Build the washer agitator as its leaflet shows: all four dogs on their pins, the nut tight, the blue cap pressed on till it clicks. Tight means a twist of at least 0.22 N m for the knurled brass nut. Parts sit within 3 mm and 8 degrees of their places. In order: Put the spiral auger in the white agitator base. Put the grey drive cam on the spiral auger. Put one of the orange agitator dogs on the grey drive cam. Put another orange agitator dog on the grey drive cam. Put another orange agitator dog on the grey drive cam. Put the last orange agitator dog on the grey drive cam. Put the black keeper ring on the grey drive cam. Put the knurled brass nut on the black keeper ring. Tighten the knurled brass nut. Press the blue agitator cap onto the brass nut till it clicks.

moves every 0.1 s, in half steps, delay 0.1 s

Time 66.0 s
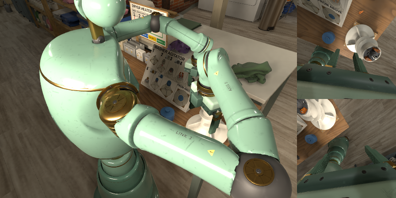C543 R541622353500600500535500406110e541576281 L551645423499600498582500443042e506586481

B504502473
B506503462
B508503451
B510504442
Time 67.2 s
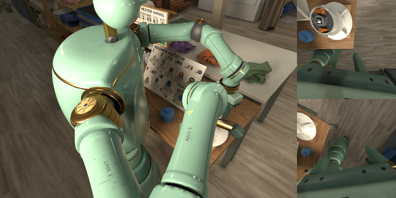C543 R527623318500600500487500401110e492576255 L569646376498600499545500411042e557586447

B511504434
B509504441
B508503451
B506502462
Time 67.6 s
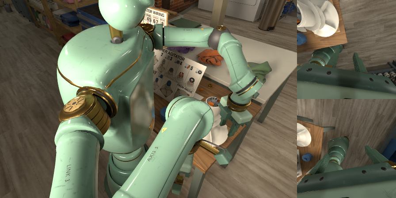C543 R517623307500600500468500405110e470576252 L569646355497600499527500404042e571586428

B504502474
B502501485
L499498502500500500500
hold
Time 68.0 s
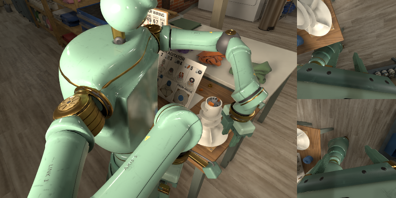C543 R511623303500600500460500408110e460576252 L567646347497600499519500402042e576586419

L500500500
hold
hold
hold
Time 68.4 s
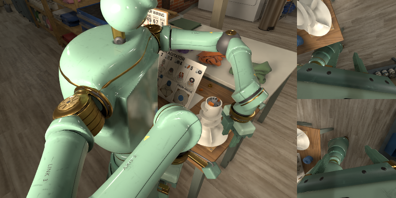C543 R511622303500600500460500409110e460576252 L567646346497600500519500402042e576586419

hold
L509500516500496500500
L519502536499490502500
L533502557499486502500
L544504574499482502500
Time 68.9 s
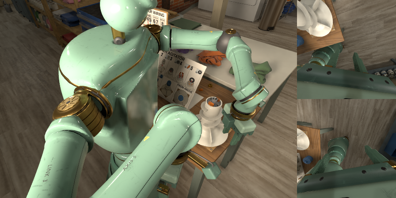C543 R511623303500600500460500408110e460576252 L569646350497600499522500402042e577586422

L554506593501476503500
L559508605500472504500
L559510612498472504500e497514614
L557514616498472504500
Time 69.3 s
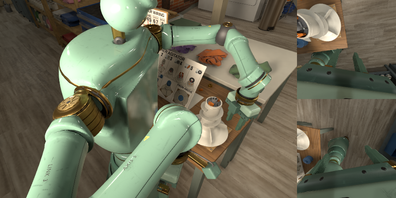C543 R511623303500600500460500408110e460576252 L580647368495600498538500407042e579586441

L554518618500472504500
L549520618500470504500
L544522620498470504500
L538526621499472502500
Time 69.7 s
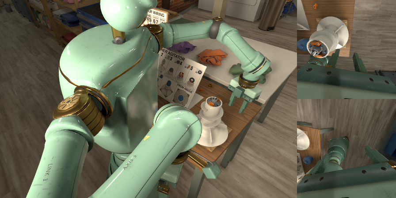C543 R511622303500600500460500408110e460576252 L591651392493600495556500417042e575589464

L534528621499472502500
L529532621498470504500
L522536622498470504500
L517540623499472502500
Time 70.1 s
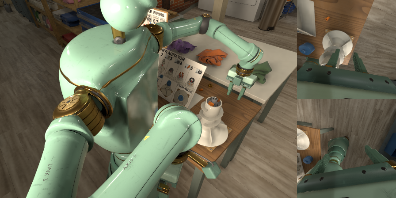C543 R511622303500600500460500408110e460576252 L599657418493599492572500431042e565592484

L511542622497472501500
L504546621497472501500
L496548619496470503500
L490552618496470503500
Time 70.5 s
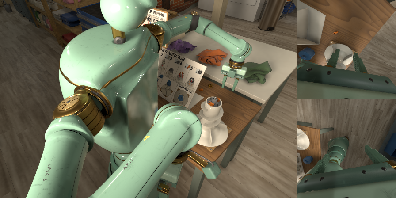C543 R511622303500600500460500408110e460576252 L601666444493599488585500447042e553593498

L480556615497472501500
L473560611497472501500
L466564607497470501500
L460568601497470501500
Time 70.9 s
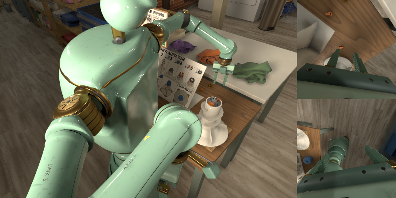C543 R511622303500600500460500408110e460576252 L597678468495599485594500466042e542593506

L453572595497472501500
L448572586497472501500
L451568569498474499500
L459564550498480499500
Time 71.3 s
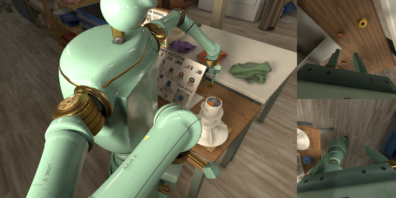C543 R511622303500600500460500409110e460576252 L588693488497598481599500486042e535592510

L476554528498488499500
L492544511
L500524500
hold
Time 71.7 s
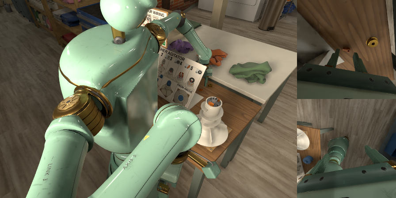C543 R511622303500600500460500409110e460576252 L582704495500598480600500496042e537594509

hold
hold
hold
hold
hold
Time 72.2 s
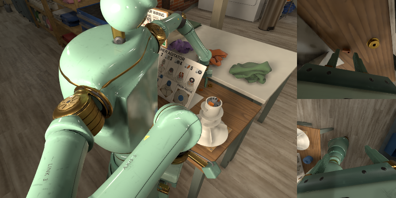C543 R511622303500600500460500408110e460576252 L582705495500598480600500496042e537595509

L499498497
hold
hold
hold
L499512502500502500500
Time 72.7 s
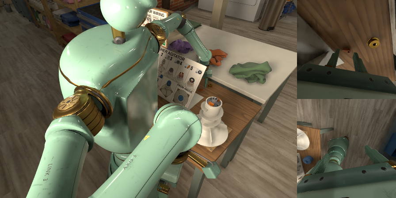C543 R511622303500600500460500408110e460576252 L582705494500598480600500496042e537595509

L498524504500506500500
L496530503
L499526502
L500514500
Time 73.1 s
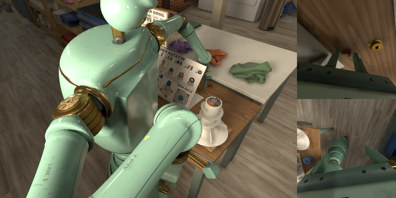C543 R511622303500600500460500408110e460576252 L582710495499598480600500493042e539597507

L499504502
hold
L500500500500500500460
L500500500500500500460
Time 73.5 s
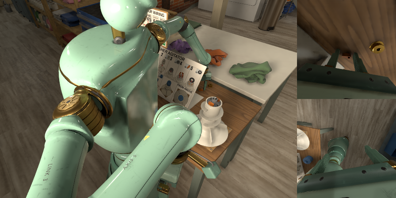C543 R511622303500600500460500409110e460576252 L582711495499598480600500494038e540599507

L498500499500500500474
hold
hold
L500498500
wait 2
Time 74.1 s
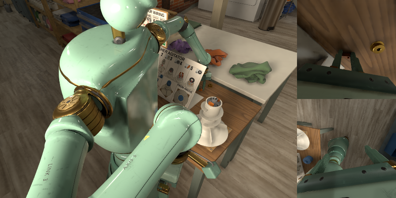C543 R511622303500600500460500409110e460576252 L582711495499598480600500494026e540599507

L500500500
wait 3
L500482500500502500500
L504460497500506500500
L516438493500520500500
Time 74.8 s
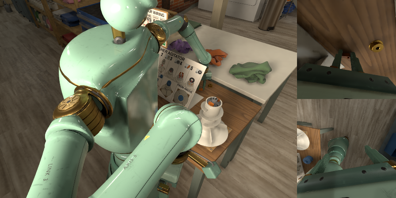C543 R511622303500600500460500408110e460576252 L582709495499598480600500492026e540598507

L529426484499536502500
L537410470499550502500
L539396458500558500500
L532390447500562500500
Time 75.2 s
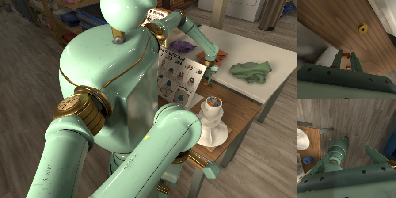C543 R511622303500600500460500409110e460576252 L588692490493598481594500465026e537593509

L523390437499564502500
L513392430501564503500
L507398424501564503500
L499402415500564500500
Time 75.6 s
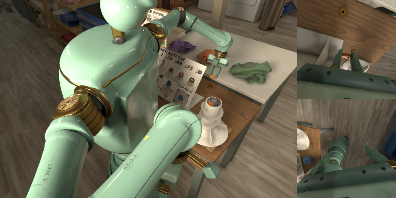C543 R511622303500600500460500408110e460576252 L593670477486598487569500428026e537590509

L493406409499564502500
L486414405499564502500
L481422401499564502500e549494470
L475428395499564502500e556488460
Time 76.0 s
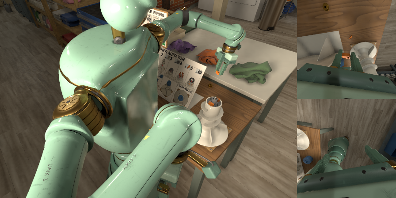C543 R511622303500600500460500409110e460576252 L591651458481598494531500405026e543590506

L470434392501564503500
L466446388501564503500
L466456383499564502500
L464470382500564500500
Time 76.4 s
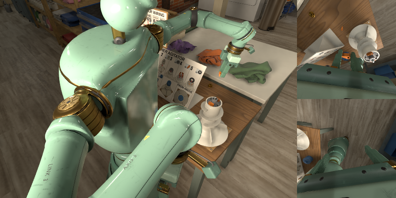C543 R511622303500600500460500409110e460576252 L586639436480598503485500401026e555588496

L462486381500562500500
L465510385499562502500
L470530392499558502500
L481552419497548501500
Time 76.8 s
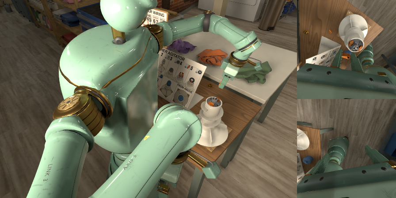C543 R511622303500600500460500409110e460576252 L579638411483598512443500418026e569587477

L490564451497536501500
L495562479498520499500
L498548495
L500526500498500499500
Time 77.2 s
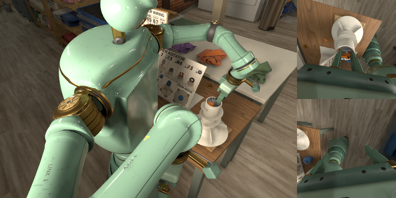C543 R511622303500600500460500408110e460576252 L577650402486598516426500433026e574595465

hold
hold
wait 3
L498498504
hold
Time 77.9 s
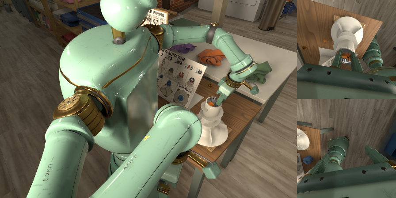C543 R511622303500600500460500409110e460576252 L577652402486598515426500432026e574597465

hold
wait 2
L502500496500502500500
L503502495500506500500
L502504496
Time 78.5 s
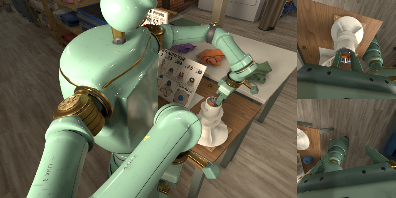C543 R511622303500600500460500409110e460576252 L577652402486598515426500433026e574597465

L501504498
L500506500
L499508502e498514499
L497510501
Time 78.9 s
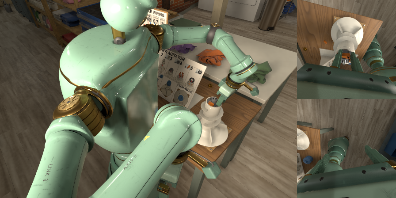C543 R511622303500600500460500408110e460576252 L577653402487598515425500434026e574597465

L500510500
L500508500
L500508500
L497510501
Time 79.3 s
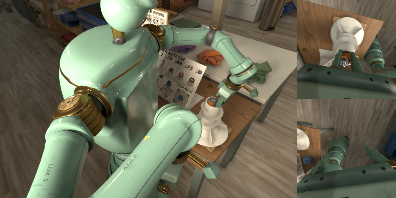C543 R511622303500600500460500408110e460576252 L577655402486598515425500434026e574600465

L498508499
L500500500
hold
hold
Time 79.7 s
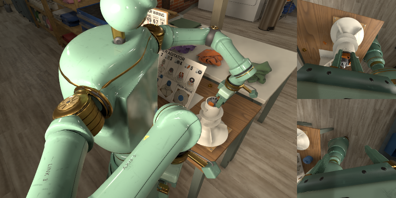C543 R511622303500600500460500408110e460576252 L577656401487598515425500434026e574600464

hold
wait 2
L497500501500500500515
L497500501500500500509
hold
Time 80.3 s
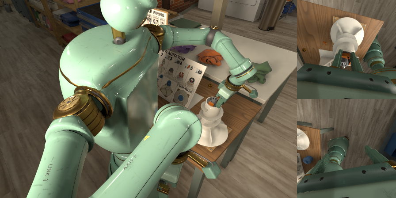C543 R511622303500600500460500409110e460576252 L577656401487598515425500434031e574600465

L500498500
hold
hold
hold
L500488500
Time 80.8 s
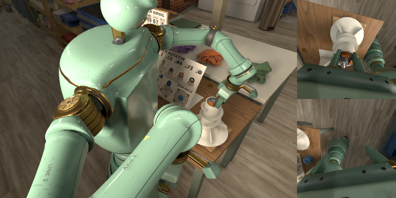C543 R511622303500600500460500408110e460576252 L577656401486598515425500434035e574600465

L503472499500504500500
L523462496500512500500
L550460493500524500507
L576480494500536500500
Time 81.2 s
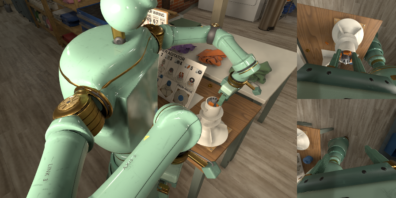C543 R511622303500600500460500409110e460576252 L580650401487598516421500439035e574597464

L591508500500542500500
L586536509500542500500
L571552512499538497500
L551552515499530497500e491554491
